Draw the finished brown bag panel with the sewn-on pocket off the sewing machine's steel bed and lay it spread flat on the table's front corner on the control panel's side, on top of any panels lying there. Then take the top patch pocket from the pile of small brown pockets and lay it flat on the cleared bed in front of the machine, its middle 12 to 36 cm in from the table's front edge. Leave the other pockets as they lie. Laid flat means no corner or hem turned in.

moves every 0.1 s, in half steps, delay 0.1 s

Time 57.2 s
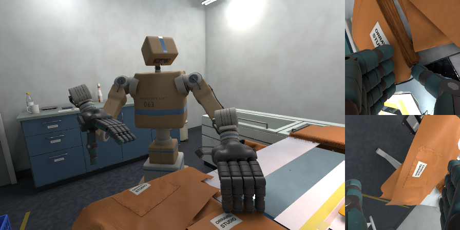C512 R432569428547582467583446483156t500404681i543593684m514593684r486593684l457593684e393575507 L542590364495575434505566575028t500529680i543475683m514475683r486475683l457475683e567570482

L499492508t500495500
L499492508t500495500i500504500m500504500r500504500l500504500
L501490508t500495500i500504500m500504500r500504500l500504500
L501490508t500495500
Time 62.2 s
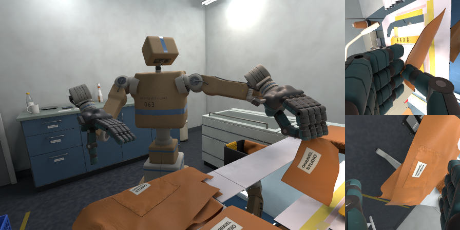C512 R432569428547582467583446483156t500404681i543593684m514593684r486593684l457593684e393575507 L602552390531564430474577559000t500511681i543492684m514492684r486492684l457492684e616529509

L470558578
L466560578502500502500
L469564574504500502500
L469566572506500502500
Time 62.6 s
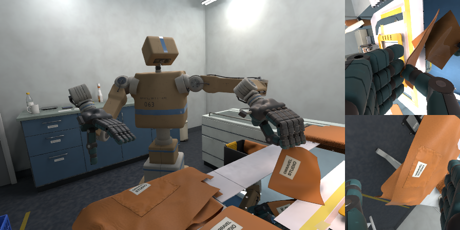C512 R432569428547582467583446483156t500404681i543593684m514593684r486593684l457593684e393574507 L596566405531565431474576559000t500511681i543492684m514492684r486492684l457492684e621522520

L471566570506500502500
L473562568506500502500
L476556560506500502500
L478546551506500502500
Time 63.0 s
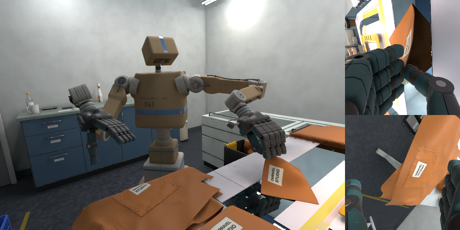C512 R432569428547582467583446483156t500404681i543593684m514593684r486593684l457593684e393574507 L590580419530568433473574562000t500511681i543492684m514492684r486492684l457492684e623528527

L483538541
L485530535504500502500
L490520527504500502500
L493512520
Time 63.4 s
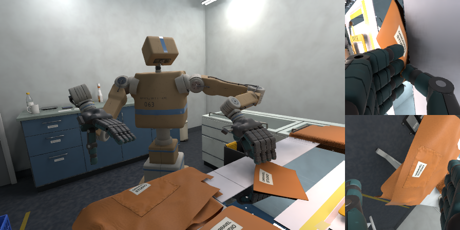C512 R432569428547582467583446483156t500404681i543593684m514593684r486593684l457593684e393574507 L586588426529570434471572564000t500511681i543492684m514492684r486492684l457492684e622535531

L497504512502500500500
hold
hold
hold
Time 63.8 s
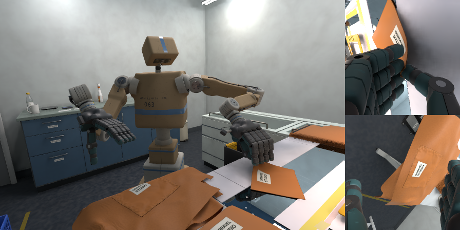C512 R432569428547582467583446483156t500404681i543593684m514593684r486593684l457593684e393574507 L586589427529570435471571564000t500511681i543492684m514492684r486492684l457492684e622537532

Lt500480489i500507496m500508496r500507496l500507496
Lt500496495i500496498m500496498r500496498l500496498
Lt500514499i500484500m500489500r500489500l500484500
Lt500519500i500482500m500483501r500482501l500482500
Lt500523502i500484501m500482501r500483501l500484501
Lt500515501i500490500m500489500l500490500
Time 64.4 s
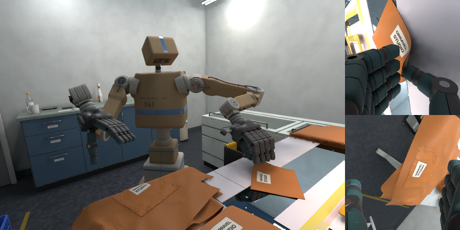C512 R432569428547582467583446483156t500404681i543593684m514593684r486593684l457593684e393574507 L586589427529570435471571564017t500521680i543478684m514478684r486478684l457478684e622536532

Lt500508500m500495500r500495500
Lt500503500
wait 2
L500494504
hold
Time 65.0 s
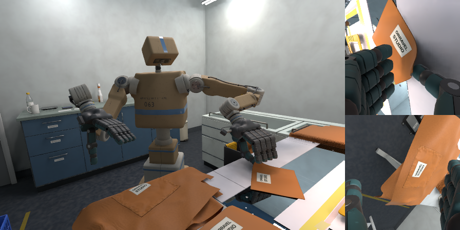C512 R432569428547582467583446483156t500404681i543593684m514593684r486593684l457593684e393574507 L586589427529570435471571564035t500531680i543471684m514471684r486471684l457471684e622536532

L498492506
L497492510
L495492518
L490490527
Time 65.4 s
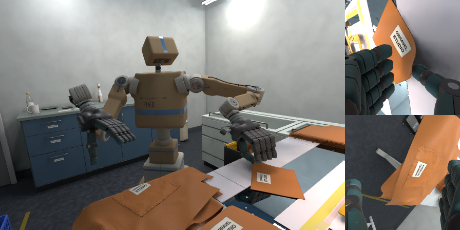C512 R432569428547582467583446483156t500404681i543593684m514593684r486593684l457593684e393574507 L585589428529570435471571564035t500531680i543471684m514471684r486471684l457471684e622534532

L486486531504498500500
L488482527512496501500
L490480521520494501500
L493478520522494502500
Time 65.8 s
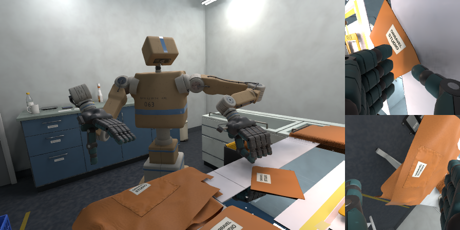C512 R432569428547582467583446483156t500404681i543593684m514593684r486593684l457593684e393574507 L583586434530574440470567568035t500531680i543471684m514471684r486471684l457471684e623529529

L493464520522492500500
L493436520522490496500
L490414521521488493500
L492406522517488493500
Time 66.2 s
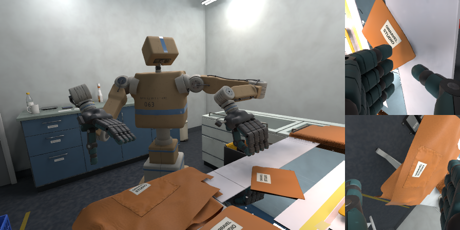C512 R432569428547582467583446483156t500404681i543593684m514593684r486593684l457593684e393574507 L581577438534582455466556576035t500531680i543471684m514471684r486471684l457471684e621524519

L495414518511492493500
L497434514506494494500
L499460510
L502482506
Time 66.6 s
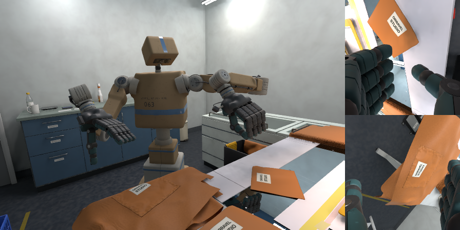C512 R432569428547582467583446483156t500404681i543593684m514593684r486593684l457593684e393575507 L579562440539584463464552578035t500531680i543471684m514471684r486471684l457471684e619521512

hold
hold
hold
L502494504
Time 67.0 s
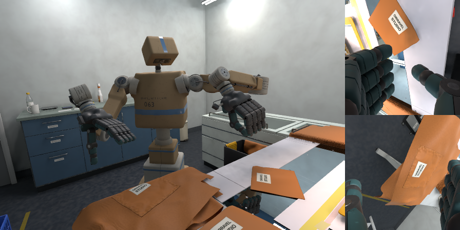C512 R432569428547582467583446483156t500404681i543593684m514593684r486593684l457593684e393574507 L579562441540584463464551578035t500531680i543471684m514471684r486471684l457471684e619520512

L504494504
hold
hold
hold
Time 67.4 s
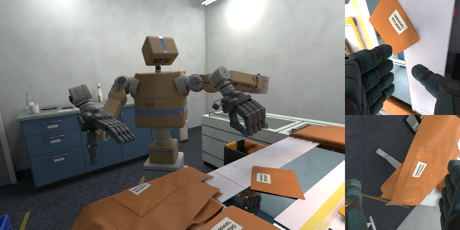C512 R432569428547582467583446483156t500404681i543593684m514593684r486593684l457593684e393574507 L580561441540584463464552578035t500531680i543471684m514471684r486471684l457471684e619519513

hold
hold
hold
hold
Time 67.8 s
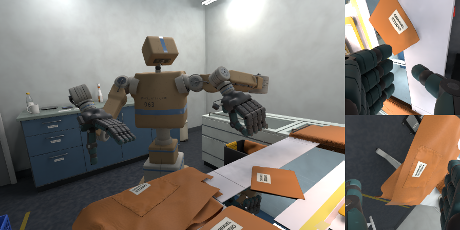C512 R432569428547582467583446483156t500404681i543593684m514593684r486593684l457593684e393574507 L580561441540584463464552578035t500531680i543471684m514471684r486471684l457471684e619519513

hold
hold
hold
hold
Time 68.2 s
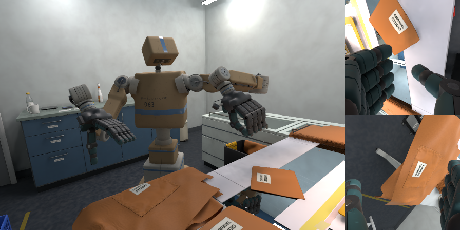C512 R432569428547582467583446483156t500404681i543593684m514593684r486593684l457593684e393574507 L580561441540584463464552578035t500531680i543471684m514471684r486471684l457471684e619519513

done
